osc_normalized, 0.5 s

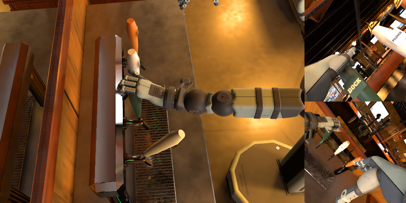R 542 -149 1520, 0 0 -100, 100 0 0, 81, tips 13 -10 103, 18 89 104, 3 90 105, -11 90 102. L 767 53 1390, 75 -22 -62, -60 17 -79, 0, tips 54 -81 67, 19 -68 88, 4 -71 94, -11 -66 88. Camera 693 546 2136, 1 -52 -85, -100 6 -5

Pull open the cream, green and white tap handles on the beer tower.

[0.000, -0.001, 0.001, 0.000, 0.000, 0.000, -1.00, 0.000, 0.000, 0.000, 0.000, 0.000, 0.000, 0.000, 0.000, 0.000, 0.000, 0.000, 0.000, -0.300, 0.011, -0.024, -0.006, -0.062, 0.000, 1.00, 0.000, 0.000, 0.000, 0.000, 0.000, 0.000, 0.000, 0.000, 0.000, 0.000, 0.000, 0.000]
